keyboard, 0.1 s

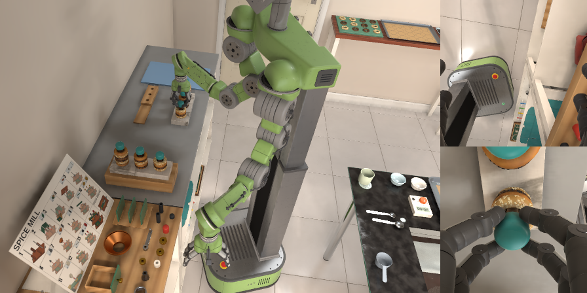R -121 1198 1544, 0 100 0, 99 0 -10, 12, tips 19 -15 147, 18 13 146, -18 14 146, -18 -16 147. L 35 1190 659, 0 100 0, -100 0 -2, 126, tips 18 74 147, 18 -74 147, -18 -74 147, -18 74 147. Base. Camera 1311, 5 70 72, 100 -7 0

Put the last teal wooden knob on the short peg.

R> f1 x3 thumb -1 -4 1 index 0 6 0 middle 0 6 1 ring 0 -4 1
